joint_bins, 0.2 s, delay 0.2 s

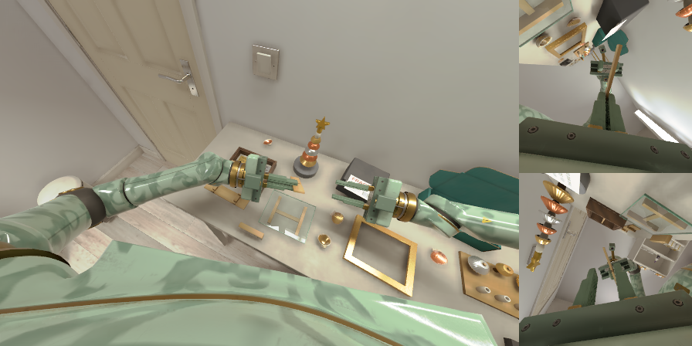R joints 88 69 -129 117 -143 -38 -3, 365 -155 147, 23 96 -18, -78 7 -62, 28. L joints 35 40 -62 114 134 -35 61, 343 -31 174, -2 -100 -4, 68 -4 73, 3. Torso joints 379. Base. Camera 120 13 552, 54 10 -84, 18 -98 0

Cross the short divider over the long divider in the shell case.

142 144 124 149 122 181 126 79 149 131 121 117 128 98 134 1 128 128 128 128
